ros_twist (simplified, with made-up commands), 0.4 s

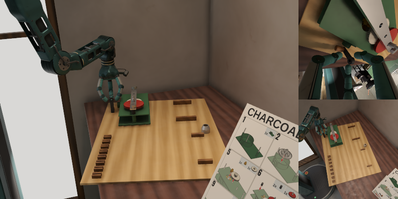R 368 184 72, -6 -50 -86, -11 -86 50, 36, tips 0 -26 153, 23 13 152, -23 13 152. Base. Camera 241 -1107 562, 21 91 -37, 97 -25 -5

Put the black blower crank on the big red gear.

twist: {linear: {x: 0.000, y: 0.000, z: -0.003}, angular: {x: 0.02, y: 0.00, z: 0.00}}
gripper: {position: 0.027}
thumb: {thumb_x: 0.000, thumb_y: 0.011, thumb_z: 0.002}
index: {index_x: -0.011, index_y: -0.005, index_z: 0.000}
middle: {middle_x: 0.010, middle_y: -0.005, middle_z: 0.000}
cmd_vel: {linear: {x: 0.000, y: 0.000}, angular: {z: 0.000}}
